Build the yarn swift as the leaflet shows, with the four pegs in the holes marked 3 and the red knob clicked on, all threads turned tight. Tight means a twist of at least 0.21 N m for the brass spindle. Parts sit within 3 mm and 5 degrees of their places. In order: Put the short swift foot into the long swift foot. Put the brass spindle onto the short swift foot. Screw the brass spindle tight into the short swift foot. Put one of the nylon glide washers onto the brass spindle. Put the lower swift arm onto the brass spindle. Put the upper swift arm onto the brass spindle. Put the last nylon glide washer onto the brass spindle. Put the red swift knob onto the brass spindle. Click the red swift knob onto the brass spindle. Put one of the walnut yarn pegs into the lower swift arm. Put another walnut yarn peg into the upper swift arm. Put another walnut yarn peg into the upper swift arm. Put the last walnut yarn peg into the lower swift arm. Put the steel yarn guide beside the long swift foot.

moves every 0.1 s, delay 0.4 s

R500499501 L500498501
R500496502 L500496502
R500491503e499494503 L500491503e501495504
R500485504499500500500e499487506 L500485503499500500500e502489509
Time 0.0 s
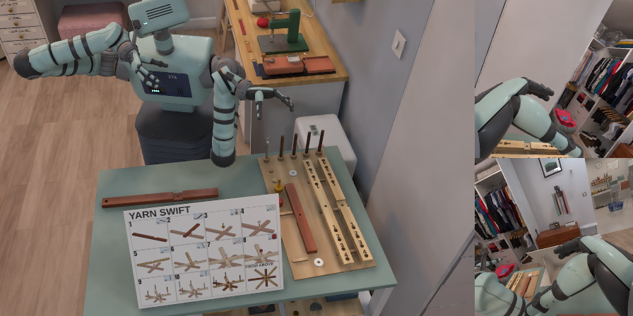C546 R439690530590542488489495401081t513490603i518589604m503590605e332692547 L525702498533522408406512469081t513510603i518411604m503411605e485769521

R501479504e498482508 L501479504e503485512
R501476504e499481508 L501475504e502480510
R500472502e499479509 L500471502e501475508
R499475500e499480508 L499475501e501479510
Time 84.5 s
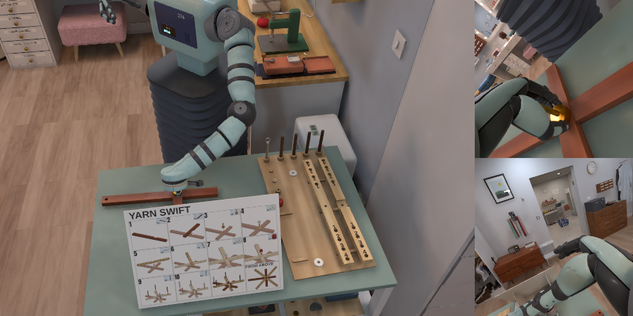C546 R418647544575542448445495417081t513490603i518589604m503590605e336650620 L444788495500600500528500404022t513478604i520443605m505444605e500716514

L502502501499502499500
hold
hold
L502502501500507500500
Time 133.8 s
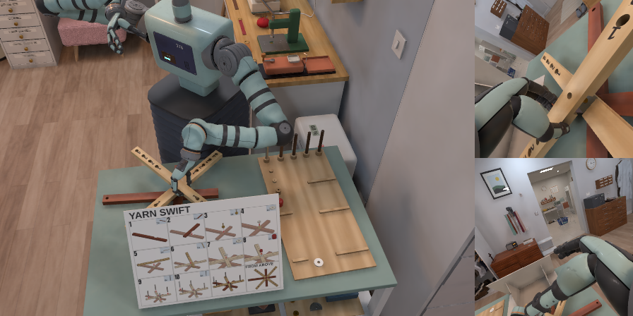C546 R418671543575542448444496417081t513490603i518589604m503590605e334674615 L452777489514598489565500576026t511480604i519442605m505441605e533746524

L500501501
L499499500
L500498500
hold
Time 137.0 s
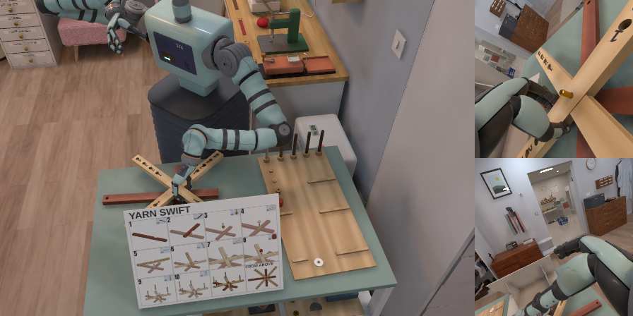C546 R418671543575542448444496417081t513490603i518589604m503590605e334674615 L452783489514598488565500576026t512480604i519442606m505442605e533748526

Lt500501500i500499500m500499500
Lt500501500i500498500m500498500
Lt500501500i500498500m500498500
Lt500501500i500498500m500498500
Lt500506500i500494500m500494500
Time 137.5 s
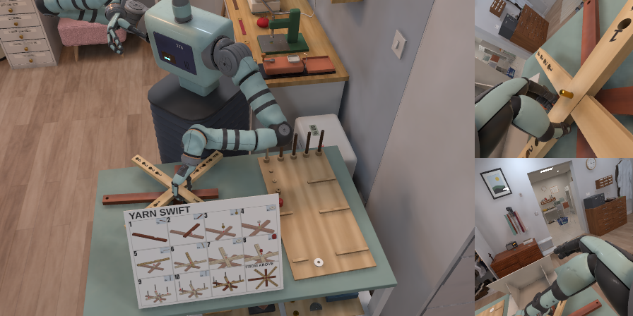C546 R418671543575542448444496417081t513490603i518589604m503590605e334674615 L452783489514598488565500576028t513482605i519441606m505441605e533748526

Lt500505500i500495500m500495500
Lt500503500i500497500m500498500
hold
L500497502t500499500
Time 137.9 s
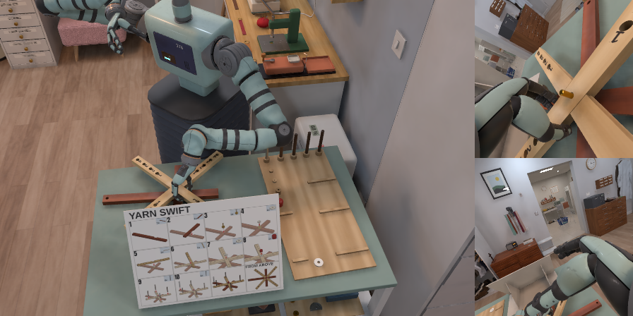C546 R418671543575542448444496417081t513490603i518589604m503590605e334674615 L452783489514598488565500576032t512483605i519439606m505439605e533748526

L500491502m501500500
L500483501
L500477501
L500474501
L500475501
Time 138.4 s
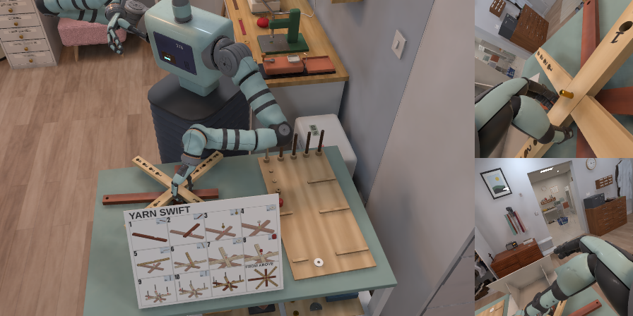C546 R418671543575542448444496417081t513490603i518589604m503590605e334674615 L452782489514598488565500576039t512487605i519435606m505435605e533748526

L500480501
L500488501
hold
hold
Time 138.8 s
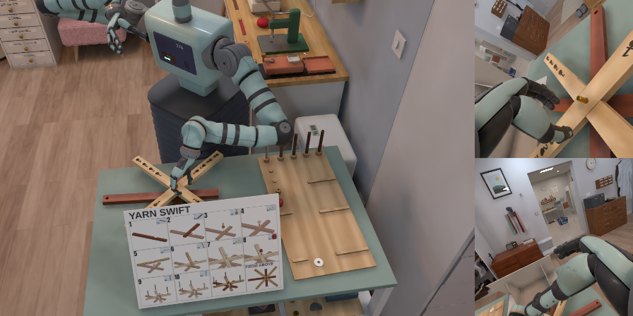C546 R418671543575542448444496417081t513490603i518589604m503590605e334674615 L452773489514598488565500576039t512486605i519435606m506435605e533744523

hold
Lt500501500i500499500m500501499
Lt500506501i499493501m499511494
Lt500515501i496484501m498524480
Lt500521499i495481499m499524468
Lt501518498i495484497m502516466
Lm502506479
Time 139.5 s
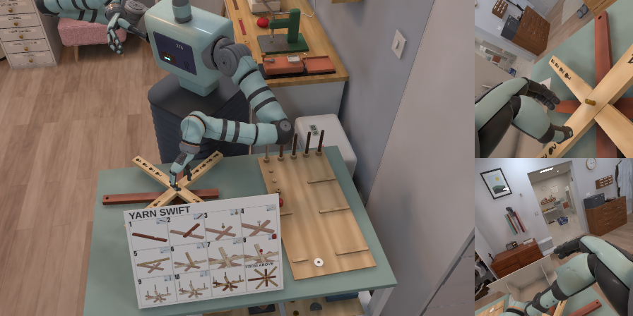C546 R418671543575542448444496417081t513490603i518589604m503590605e334674615 L452769489514598488565500576039t512487605i519435606m506435605e533741521

Lm500503491
Lt500502499i499498499m500501495
Lt499500500i499501500
L500491501t499494501i499506501
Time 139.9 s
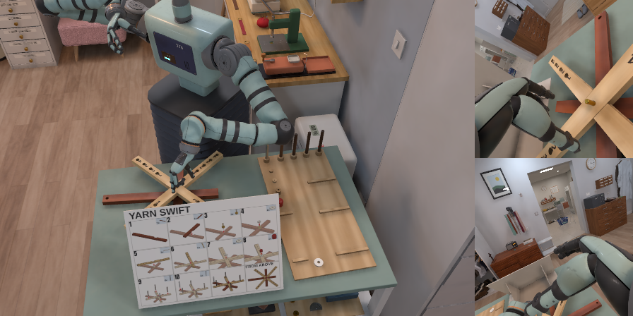C546 R418671543575542448444496417081t513490603i518589604m503590605e334674615 L452769489514598488565500576055t512505605i515416606m505461575e533741521

L501480501t500491499i500510495
L504467499t500487494i500510490
L508456496t500487488i500508489
L515452493t500489488i500508489e509467493
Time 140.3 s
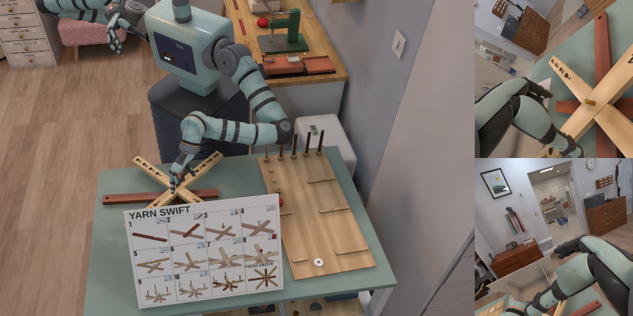C546 R418671543575542448444496417081t513490603i518589604m503590605e334674615 L452769489514598488565500576059t513510603i513413605m505463564e533741521

L522452490500499500500t501490491i501509494e514467499
L529455487500496501500t500498500i500503499m500500499e519467505
L535460484501492501500t500493499i501507498m500500497e521471510
L539467481501490501500t500499499i500501499m500500499e520480513
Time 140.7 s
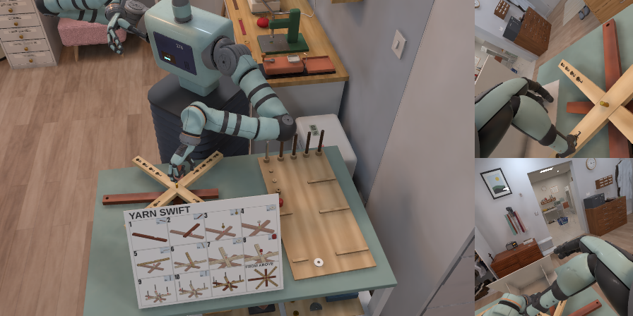C546 R418671543575542448444496417081t513490603i518589604m503590605e334674615 L454756487514598488565500576038t513496599i513427598m505463563e535732518

L543472479500489501500t500498499i500503498e518488515
L545477477500489501500t501500499i500499500m500500502e515498514
L547481476500489501500t500499499e511504512
L547485476500489501500m500500501e510507511
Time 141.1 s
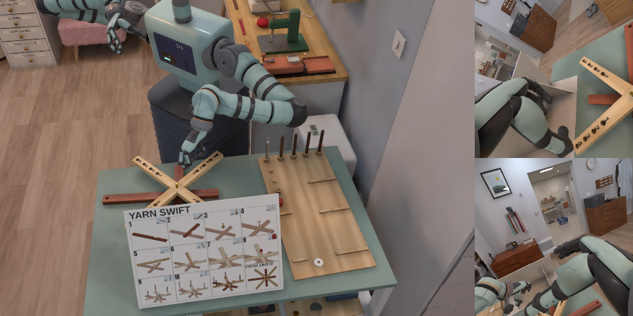C546 R418671543575542448445496417081t513490603i518589604m503590605e334674615 L466738481513599490560501580027t513488593i513434593m505463562e543718520

L548486476500489501500e505506507
L548487475500489500500e504504505
L548489475500489500500e501504502
L548491474500489500500
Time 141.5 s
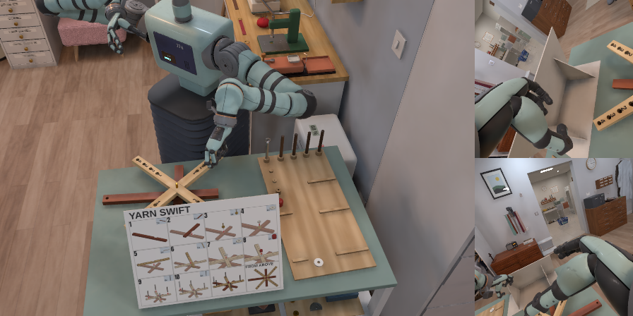C546 R418671543575542448445496417081t513490603i518589604m503590605e334674615 L485727471511599492547502588024t514486591i514436591m505463562e550717526

L548493473500489500500
L547497472499489501500
L546501471499489501500
L546506470500489500500e491502491
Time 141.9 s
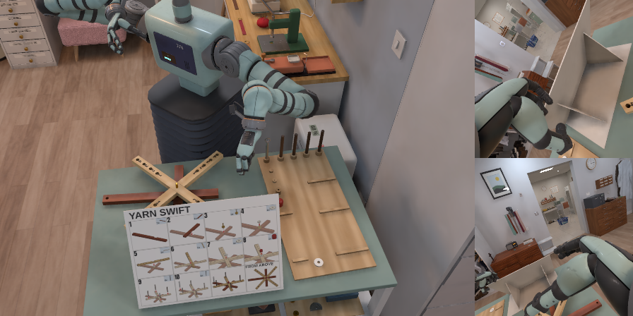C546 R418671543575542448444496417081t513490603i518589604m503590605e334674615 L506722460510599495532502595023t513485590i514436592m505463563e552719529

L546509470500489500500
L544513472500489500500
L542517475499489500500
L535522480499490500500
